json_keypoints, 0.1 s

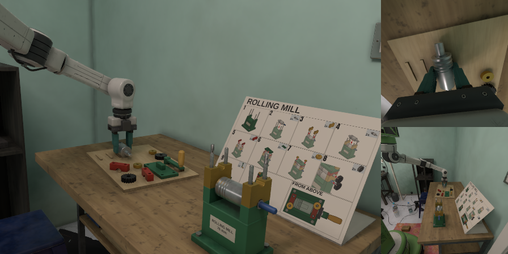R 794 -386 34, 0 0 -100, 21 -98 0, 41. Base. Camera -355 -210 393, 91 -35 -23, -35 -94 4
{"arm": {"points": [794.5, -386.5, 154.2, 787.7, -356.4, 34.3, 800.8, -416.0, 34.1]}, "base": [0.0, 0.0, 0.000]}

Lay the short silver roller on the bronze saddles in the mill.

{"arm": {"points": [792.3, -387.3, 179.3, 789.8, -376.7, 59.3, 794.3, -397.3, 59.3]}, "base": [-0.1, 0.0, 0.000]}
